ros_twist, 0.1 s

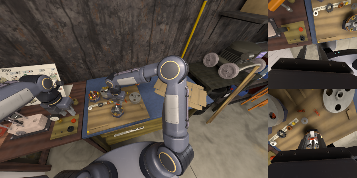R 444 -13 95, 0 0 -100, -49 -87 0, 34. L 373 256 204, 0 0 -100, -26 -97 0, 40. Base. Camera 48 -20 665, 65 -18 -74, -27 -96 0

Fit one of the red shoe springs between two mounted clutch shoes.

right_twist: {linear: {x: -0.001, y: 0.000, z: -0.031}, angular: {x: 0.00, y: 0.00, z: 0.00}}
right_gripper: {position: 0.028}
left_twist: {linear: {x: 0.000, y: 0.000, z: 0.000}, angular: {x: 0.00, y: 0.00, z: 0.00}}
left_gripper: {position: 0.040}
cmd_vel: {linear: {x: 0.000, y: 0.000}, angular: {z: 0.00}}
